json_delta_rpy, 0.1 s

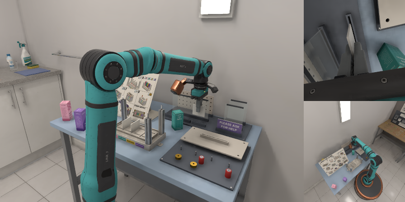R 621 -251 923, 0 0 -100, -98 21 0, 2. Base. Camera -402 -427 1377, 85 37 -37, 40 -92 -1

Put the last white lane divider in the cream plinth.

{"arm": {"position": {"x": -7.4, "y": 16.4, "z": 18.8}, "rotation": {"roll": -0.1, "pitch": 0.0, "yaw": -3.6}, "grip": 0.00}}
